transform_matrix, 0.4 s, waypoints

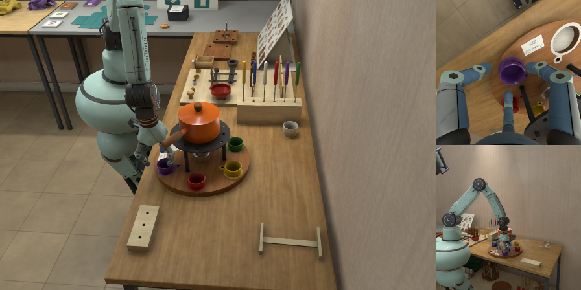R 178 -383 76, 7 6 -100, 86 51 9, 68, tips 0 -42 146, 36 21 146, -37 21 146. Base. Camera 482 -1323 882, -9 78 -62, 100 9 -3
matrix: -0.509 0.858 0.072 0.178 0.861 0.506 0.058 -0.383 0.013 0.092 -0.996 0.076; gripper: 0.068; thumb: 0.000 -0.042 0.146; index: 0.036 0.021 0.146; middle: -0.037 0.021 0.146
base: 0.000 0.000 0.000

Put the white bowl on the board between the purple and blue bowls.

matrix: -0.597 0.799 0.074 0.135 0.802 0.595 0.046 -0.333 -0.008 0.087 -0.996 0.121; gripper: 0.069; thumb: 0.000 -0.043 0.146
